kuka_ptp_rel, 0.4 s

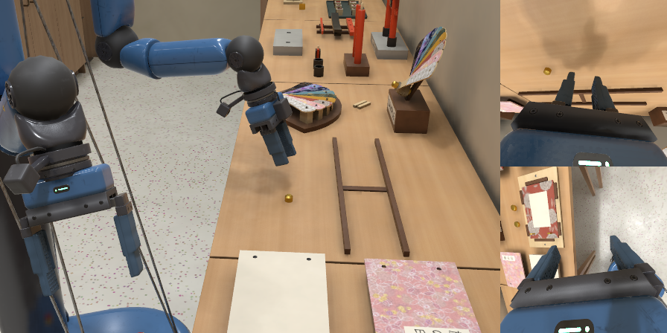R joints 43 -7 129 0 -98 -149, 355 -473 993, 31 -29 -91, -93 -30 -22, 94. L joints -13 -7 108 -2 -78 4, 468 131 875, 39 -6 -92, 17 99 1, 34. Torso joints 756. Base. Camera 679 -992 1435, -22 86 -46, 97 25 0

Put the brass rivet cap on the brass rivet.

R: PTP_REL {A1 0.02, A2 -0.08, A3 0.13, A4 0.01, A5 -0.02, A6 -0.01}
L: PTP_REL {A1 -7.61, A2 6.10, A3 -7.85, A4 1.60, A5 1.68, A6 -2.85}
